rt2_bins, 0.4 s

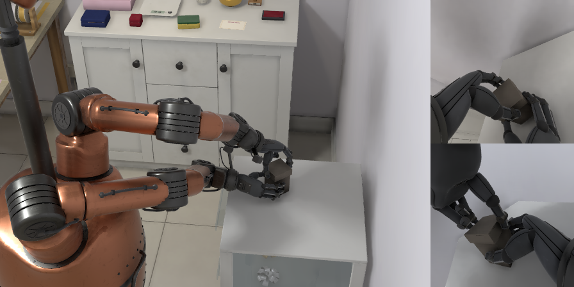R 529 295 43, 74 62 -26, 64 -77 0, 50, tips 12 6 104, 17 68 106, 3 69 106, -11 69 102. L 536 299 83, 19 -6 -98, -77 -63 -11, 59, tips 13 -3 105, 20 -75 106, 6 -74 105, -9 -36 47. Camera 556 -1124 1336, -11 77 -63, 99 12 -2

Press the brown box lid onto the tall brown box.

0 92 98 142 128 128 128 15 129 119 128 128 138 128 128 139 128 128 138 128 115 126 176 128 128 128 25 128 132 128 128 123 128 128 122 128 128 129 133
